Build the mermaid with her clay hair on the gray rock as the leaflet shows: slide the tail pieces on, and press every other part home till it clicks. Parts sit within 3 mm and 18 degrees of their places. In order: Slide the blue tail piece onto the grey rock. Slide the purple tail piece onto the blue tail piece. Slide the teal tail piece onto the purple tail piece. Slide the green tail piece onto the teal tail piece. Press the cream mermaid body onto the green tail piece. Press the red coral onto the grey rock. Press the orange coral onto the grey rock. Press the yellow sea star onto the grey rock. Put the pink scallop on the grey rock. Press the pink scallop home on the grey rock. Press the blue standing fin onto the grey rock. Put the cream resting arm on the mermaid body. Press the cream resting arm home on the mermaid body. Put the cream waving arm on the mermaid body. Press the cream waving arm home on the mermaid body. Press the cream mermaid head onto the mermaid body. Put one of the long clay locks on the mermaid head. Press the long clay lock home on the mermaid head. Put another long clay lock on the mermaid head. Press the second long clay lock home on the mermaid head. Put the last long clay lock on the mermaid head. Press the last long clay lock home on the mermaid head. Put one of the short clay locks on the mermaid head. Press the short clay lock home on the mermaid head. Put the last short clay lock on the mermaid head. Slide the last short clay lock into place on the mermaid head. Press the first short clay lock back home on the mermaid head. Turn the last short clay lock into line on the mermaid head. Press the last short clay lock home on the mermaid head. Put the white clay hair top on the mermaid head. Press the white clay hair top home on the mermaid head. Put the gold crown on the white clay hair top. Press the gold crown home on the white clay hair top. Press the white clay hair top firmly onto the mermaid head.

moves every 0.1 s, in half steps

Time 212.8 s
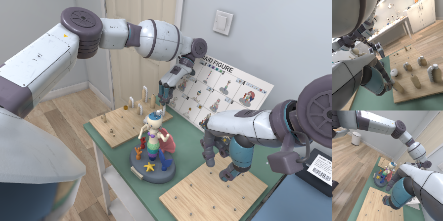C537 R535584318500600500447500585007t521539653i524578655m509554593e598549196 L510627437492599493559510580000t522452653i524427655m509447590e440552410

L498474496500496500500i501506499m500500496
L493464483500484500500i501506498m500500496
L487462469500468500500t500493498i501507498m500500496e451474504
L481458460500452500500i501507498m500500496e423484509
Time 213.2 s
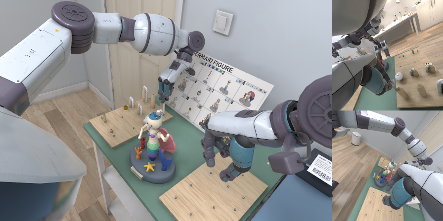C537 R535584318500600500447500585007t521539653i524578655m509554593e598549196 L509620433493600493545509589000t521452653i524427655m509446584e435549411

L479454457498442501500t501492497i501508497m500500496e407498512
L480460459497436499500t501492497i501508497m500500496e397514514
L483460461497434499500t501494498i501506498m500499497e391520510
L484464463497436497500t500504502i499495502m499499512e390532508
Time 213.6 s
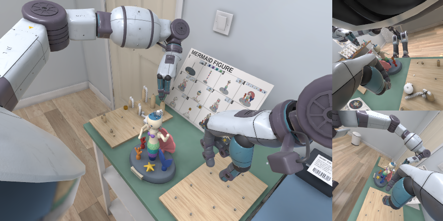C537 R535584318500600500447500585007t521539653i524578655m509554593e598549196 L505611424497600491502509600000t521448652i525432653m509446580e415549413

L489478474497458497500t500501502i500499502e425524504
Lt500500501i500500501e468512501
L502500499i500504500
Li500505500
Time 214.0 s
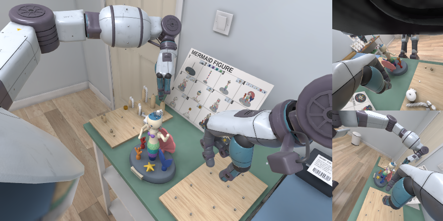C537 R535584318500600500447500585007t521539653i524578655m509554593e598549196 L505609422499600490490510599000t521449653i524431655m508446593e406552414

Lt500497499i500503499m500500499
Lt500492498i501507497m500500497
Lt501495499i501503498m501501496
Lm501500496
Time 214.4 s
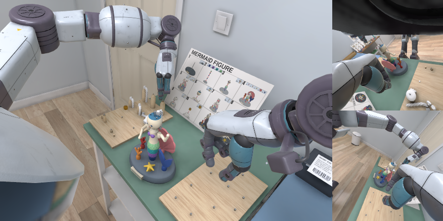C537 R535584318500600500447500585007t521539653i524578655m509554593e598549196 L504609422499599490490510599000t521448653i525432655m509446590e406552414

Lt501497499m500500496
Lm500500496
Lt500497499i500504499m500500497
L500498500t500498499i500503499m500500499
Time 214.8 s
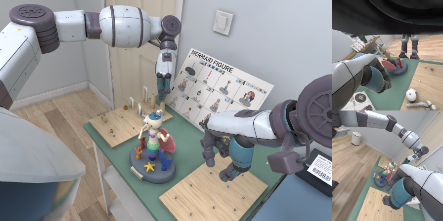C537 R535584318500600500447500585007t521539653i524578655m509554593e598549196 L504609422499599490490510599000t521448653i525431655m509446585e406552414

L500492500t500502500i500499500m500500502
L500486500t500510500i499494500m500500505
L500486500t500514500i499490500m500500507
L494486502
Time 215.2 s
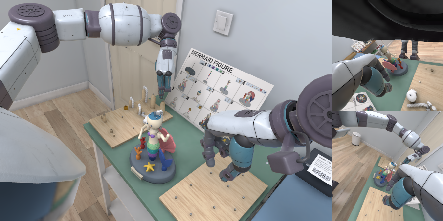C537 R535584318500600500447500585007t521539653i524578655m509554593e598549196 L504607422499599490490510599003t521458653i524425655m509446591e406552414

L485480511
L477474518
L481478517
L490488511
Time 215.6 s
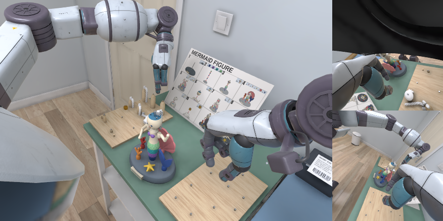C537 R535584318500600500447500585007t521539653i524578655m509554593e598549196 L501602425499599490490510599009t521462653i524422655m509446593e403551413

L495494504
hold
hold
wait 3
Lt500506502i499491502
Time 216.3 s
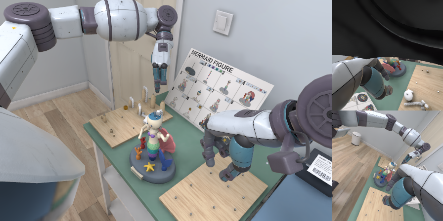C537 R535584318500600500447500585007t521539653i524578655m509554593e598549196 L500602426499599490490510599009t521462653i524422655m509446593e403551413

Lt500522503i498474503
Lt500538502i498462501
Lt500543498i499462497
Lt500532496i500474495
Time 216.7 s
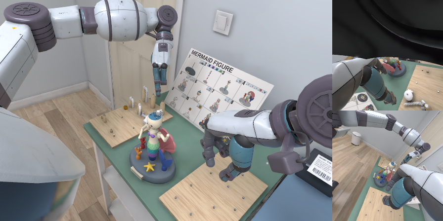C537 R535584318500600500447500585007t521539653i524578655m509554593e598549196 L500602426499599490490510599062t521497656i521384657m509446593e403551413

hold
hold
hold
hold
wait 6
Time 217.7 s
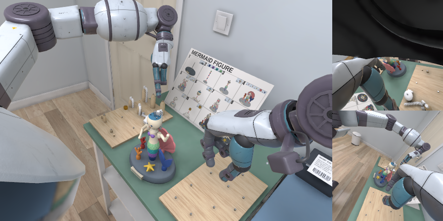C537 R535584318500600500447500585007t521539653i524578655m509554593e598549196 L500602426499599490490510599085t521514652i522371653m509446593e403551413

L499496503t500492502i500502501e499494498
L495492504t500489502i500505502e499492498
L491492508502502499500t500486501i500508501e492494497
L483496512501504497500t500488500i500510501e488500498
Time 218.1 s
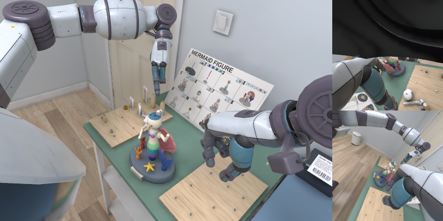C537 R535584318500600500447500585007t521539653i524578655m509554593e598549196 L499601427499600490491509599068t521501653i522380656m509446593e403550413

L477504518502504495500t500490500i500510500e485502500
L475516522502506495500t500490500i500507499
L477524518501508493500t501491499i500506499
L480532515501508493500t501490493i500508500
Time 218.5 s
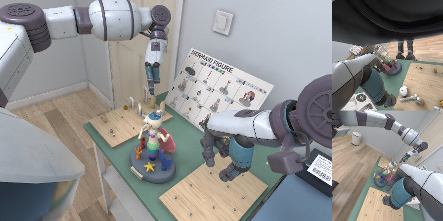C537 R535584318500600500447500585007t521539653i524578655m509554593e598549196 L494604431504600491496509599051t522489653i522390655m509446593e399552413

L486534513503510492500t502488485i500510496
L487536510503510492500t502490482i501511490
L488538507502510490500i502510486
L488536507502510490500t501494493i503508484e487512501
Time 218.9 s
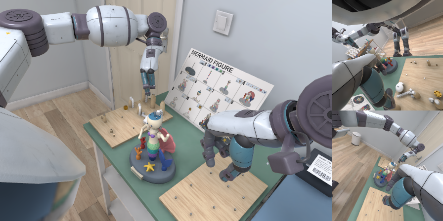C537 R535584318500600500447500585007t521539653i524578655m509554593e598549196 L492612433510599492504507600032t524477635i523405643m509446593e396556413

L492536506502510490500t500494498i502508490e487510499
L493536503502510490500i502509495e487510499
L491540504502510490500t500499500i500503499
L492538506502510490500t500501500i500504500
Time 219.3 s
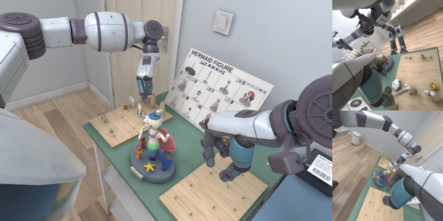C537 R535584318500600500447500585007t521539653i524578655m509554593e598549196 L490620434516598493511505599023t524472633i525413635m509446593e393559413

L492538506501510491500t500501500i500502500
L492540506501508491500t500497500
L492540506501508491500t500498499i500502499
L492538506501508493500t500496499i500504499m500500497e494512501
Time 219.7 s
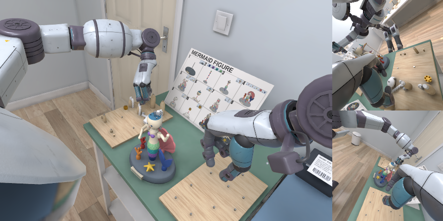C537 R535584318500600500447500585007t521539653i524578655m509554593e598549196 L489628435522597492518504598020t524470633i525415635m509446593e391563414

L492536506501506493500t500498500i500501500m499500500e496508502
L493534505500504496500t500499500i500501500m499500500
L493530505501504497500i500498500m500500502
L495524504
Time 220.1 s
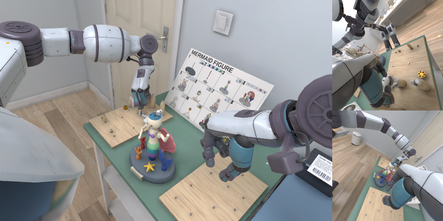C537 R535584318500600500447500585007t521539653i524578655m509554593e598549196 L488635436524597492522503598018t524469633i526416635m508446593e390565414

L497514503
L499508503
hold
L500502500
hold
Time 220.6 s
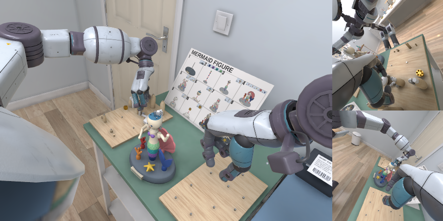C537 R535584318500600500447500585007t521539653i524578655m509554593e598549196 L487636436524597492522503598018t524469633i526415635m509446593e390566414

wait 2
L500502500
L500508500
L500512500
L500512500
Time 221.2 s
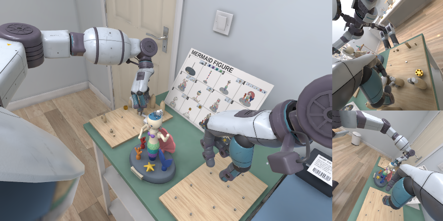C537 R535584318500600500447500585007t521539653i524578655m509554593e598549196 L487638436524597492522503598018t524469633i526415635m509446593e390567414

L500510500
L500510500
L500510500
L500510500
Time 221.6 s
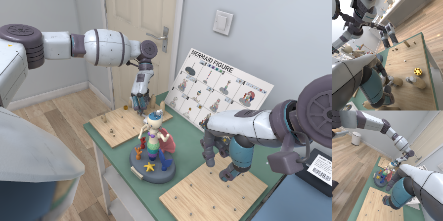C537 R535584318500600500447500585007t521539653i524578655m509554593e598549196 L487640436524597492521503598018t524469633i526415635m509446593e390568414

L500510500
L500510500
L500510500
L500508500
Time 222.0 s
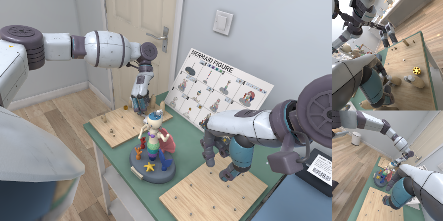C537 R535584318500600500447500585007t521539653i524578655m509554593e598549196 L487642436524597492522503598018t524469633i526415635m509446593e391569414

L500508500e503498501
L500508500e503498501
L500510500e503502501
L500508500
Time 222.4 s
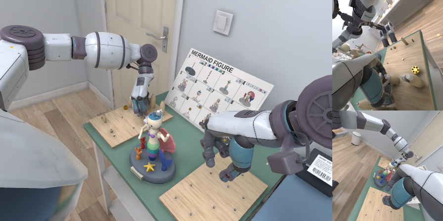C537 R535584318500600500447500585007t521539653i524578655m509554593e598550196 L487644436524597492522503598018t524469633i526415635m509446593e391569414

L500508500
L500510500
L500510500
L500510500
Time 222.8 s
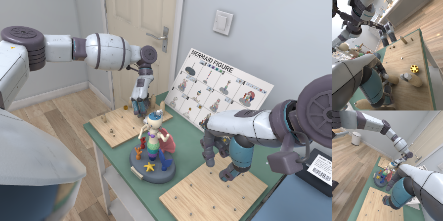C537 R535584318500600500447500585007t521539653i524578655m509554593e598549196 L487646436524597492522503598018t524469633i526415635m509446593e391569414

L500510500
L500508500
L500508500
L500508500
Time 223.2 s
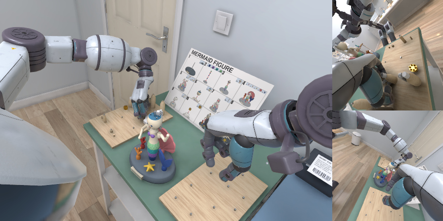C537 R535584318500600500447500585007t521539653i524578655m509554593e598549196 L487648436524597492522503598018t524469633i526415635m509446593e391570414

L500510500
L500510500
hold
L500500500i500500501
hold
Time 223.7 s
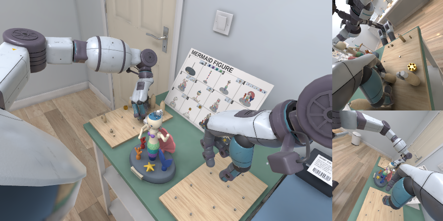C537 R535584318500600500447500585007t521539653i524578655m509554593e598549196 L487649436524597492522503598018t524469633i526415635m509446593e391571415

hold
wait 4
Lt500496500i500504500
Li500505500
Lt500496500
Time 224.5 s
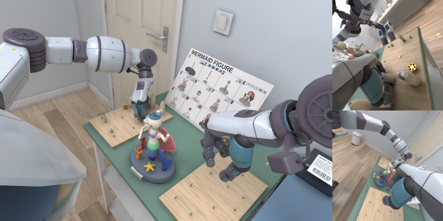C537 R535584318500600500447500585007t521539653i524578655m509554593e598549196 L487649436524597492522503598013t524466633i526419635m509446593e391571415

Lt500497500i501505500
Li501505500
Lt500498500
Lt500502500i500501500
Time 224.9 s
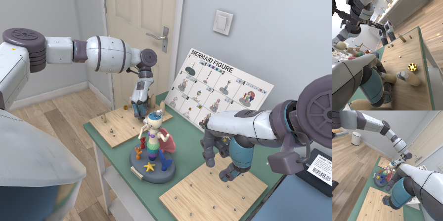C537 R535584318500600500447500585007t521539653i524578655m509554593e598549196 L487649436524597492522503598010t524464633i526422636m509446593e391571415

Lt500500499i500502499m500500498
Lt500499499m500501496
Lt500497499i500504499
Lm500500496
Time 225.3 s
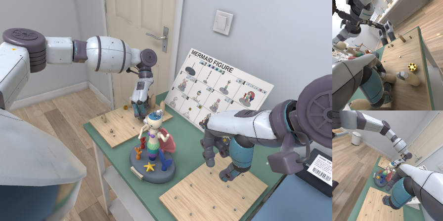C537 R535584318500600500447500585007t521539653i524578655m509554593e598549196 L487649436524597492522503598009t524464633i526422635m509447589e391571415

Li501504499m500500496
Lt500497500m500500496
Lm500500496
Lm500500496
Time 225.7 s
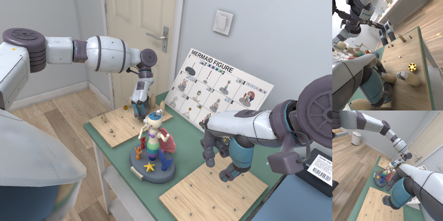C537 R535584318500600500447500585007t521539653i524578655m509554593e598549196 L487649436524597492521503598009t524464633i527422635m509446584e391571415

Lt500497499i500504498
Lm500499497
hold
hold
L502500499
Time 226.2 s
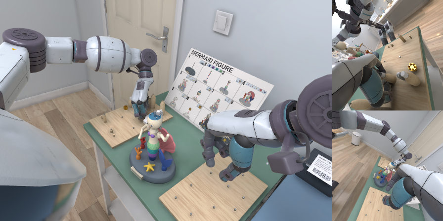C537 R535584318500600500447500585007t521539653i524578655m509554593e598549196 L487649436524597492522503598010t524464633i526422635m509445581e391571415

L502496499500498500500
L503492501i501504499
L503488501t500499500i501503499m500500502
L504486498500498500500m500500503
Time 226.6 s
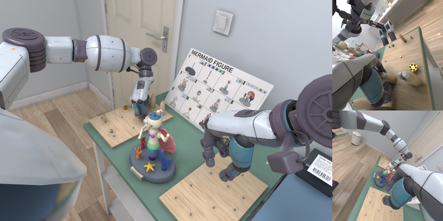C537 R535584318500600500447500585007t521539653i524578655m509554593e598549196 L488648436524597492521503598010t524464633i526422636m509445581e391570414

L504484498
L504482498500498500500i500503499m500500502
L504480498497496499500
L504476498
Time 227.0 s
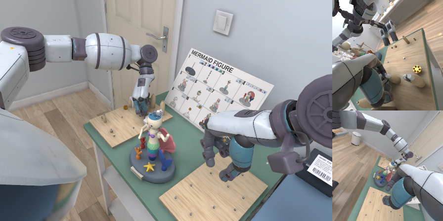C537 R535584318500600500447500585007t521539653i524578655m509554593e598549196 L488644436525597492519503598010t524464633i526423636m509445584e391570414

L504474500500496500500
L506472499
L506472498500496500500e500486500
L504472498e499484498
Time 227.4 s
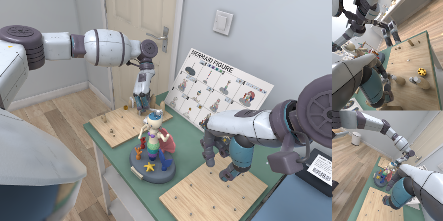C537 R535584318500600500447500585007t521539653i524578655m509554593e598549196 L490638436525597493516503599010t524464633i526423636m509445584e390568414

L502474499
L500480500
L500488500
hold
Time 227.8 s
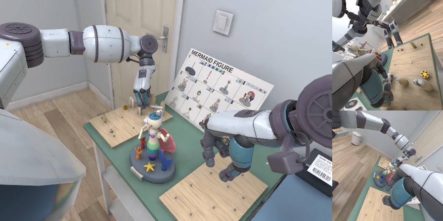C537 R535584318500600500447500585007t521539653i524578655m509554593e598549196 L490634436525597493516503599010t524464633i526423636m509445584e390566414

L500498500
hold
hold
L496494495500496500500
L491488489500492500500
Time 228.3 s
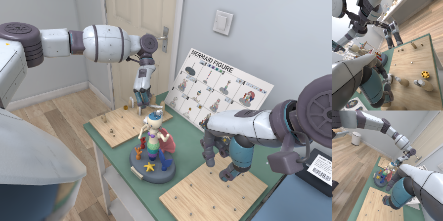C537 R535584318500600500447500585007t521539653i524578655m509554593e598549196 L490633435525597493515504599010t524464633i526423636m509445584e389566414

L484484478500484500500
L476482469500476500500
L471482463500466500500
L467484458499458498500e409506470
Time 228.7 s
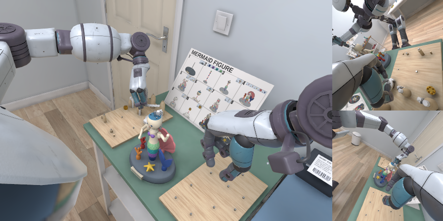C537 R535584318500600500447500585007t521539653i524578655m509554593e598549196 L485630430525597498498503600010t524464633i526423636m509445584e377567411

L465488459499456498500t500497499i501503499m500500501e404510465
L466492460497454499500m500501500e407518462
L468502461497454499500t500496499i501504498m500500499e411526460
L469508463497454499500m500500498e414528457
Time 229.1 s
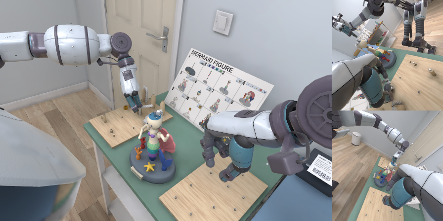C537 R535584318500600500447500585007t521539653i524578655m509554593e598549196 L478629422525597506466503594009t525464633i527423636m509446584e358570404

L468514466499454498500t500496499m500499497e417530455
L469520470499454498500
L470528471499454498500
L472534475499454498500
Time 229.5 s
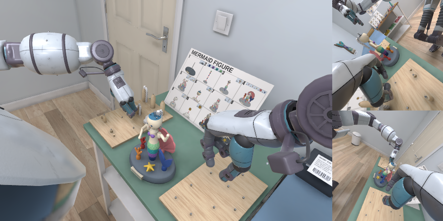C537 R535584318500600500447500585007t521539653i524578655m509554593e598549196 L472633416521597514437503577005t525461633i527427634m509445582e343576394

L472542481499454498500t500498499i500502500m500500499
L475544487499458498500t499501501i499499502m500501511
L484530494499476498500t500497501i500502502
Lt500496501i500504501m500500510
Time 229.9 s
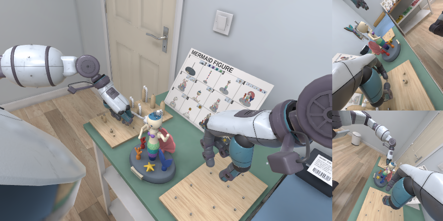C537 R535584318500600500447500585007t521539653i524578655m509554593e598549196 L467640413517597519418503557003t524460633i527427635m509446590e333581386

Lt500495500
L500500500500500500500t500495500i501505500
L500500500t500499500i500499500
L500494500t500504500i499493500
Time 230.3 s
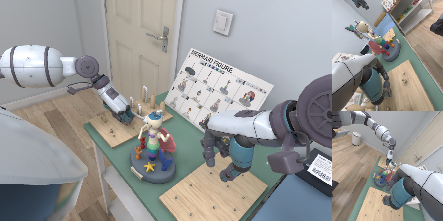C537 R535584318500600500447500585007t521539653i524578655m509554593e598549196 L467641413518597519418504557000t524454633i528432636m509445593e333581386

L500488500t500506500i499491500
L500484500500502500500
L500484500500504500500
L500472504498516501500
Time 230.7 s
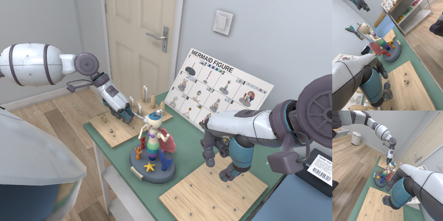C537 R535584318500600500447500585007t521539653i524578655m509554593e598549196 L467638413518597519419504558005t524460633i527423636m509445593e333581386

L498454512498530501500
L500442526496546502500
L504440535495556504500
L509448546495564504500
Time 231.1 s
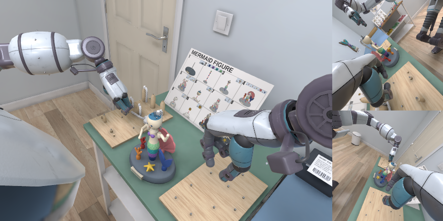C537 R535584318500600500447500585007t521539653i524578655m509554593e598549196 L467627417522597511439505579006t524460633i527423636m509445593e340577393

L513462555496566506500
L515482561496568506500e612458563
L516498563497568508500e619458560
L519518559499568507500e621470554
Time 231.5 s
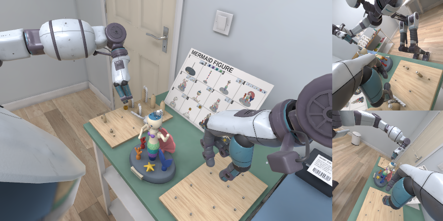C537 R535584318500600500447500585007t521539653i524578655m509554593e598549196 L470622428522598497483506598006t524460633i527423636m509445593e361569405

L520536552499566509500e620482546
L520552541501564508500e615490540
L518564531501562508500e604500529
L513566520503552507500e584508523
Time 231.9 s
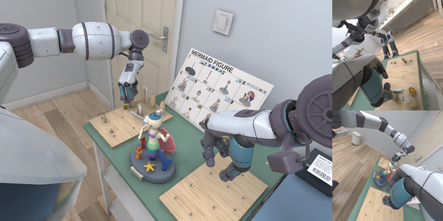C537 R535584318500600500447501585007t521539653i524578655m509554593e598549196 L473631437515598488529508596006t524460633i527423636m509445593e384567413

L509560511502540506500e558508512
L504546505502524504500
L501530502
L497518499503502501500
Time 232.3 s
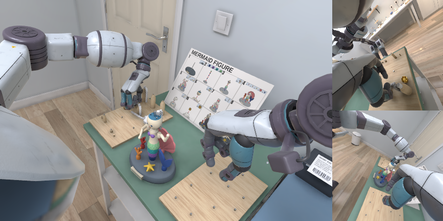C537 R535584318500600500447500585007t521539653i524578655m509554593e598549196 L474641438510598485546508588006t524460633i527423636m509445593e393569415

L500506500503500501500
L500502500
hold
hold
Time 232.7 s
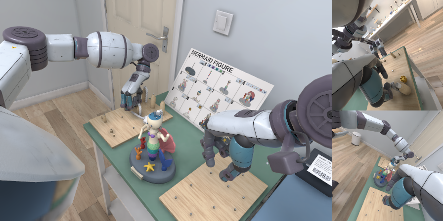C537 R535584318500600500447500585007t521539653i524578655m509554593e598549196 L474642438510599486546508588006t524460633i527423636m509445593e392569415

hold
L500502500
L502504499
L501508497
L499510498
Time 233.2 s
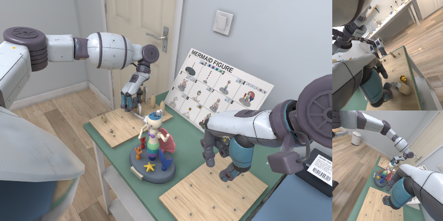C537 R535584318500600500447500585007t521539653i524578655m509554593e598549196 L474643438510599486546508588006t524460633i527423636m509445593e393570415

L499510498
L500510500
L500508500
L500508500
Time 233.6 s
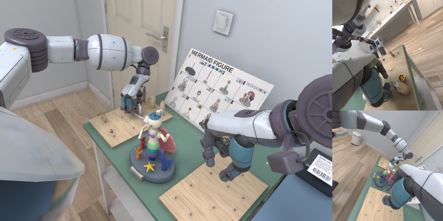C537 R535584318500600500447500585007t521539653i524578655m509554593e598549196 L474645438510599486546508588006t524460633i527423636m509445593e393571415

L500508500
L500510500
L500510500
L500510500
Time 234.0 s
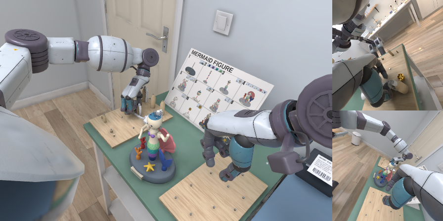C537 R535584318500600500447500585007t521539653i524578655m509554593e598549196 L474647438510599486546508588006t524460633i527423636m509445593e393571415

L500508500
L500508500
L500510500
L500510500
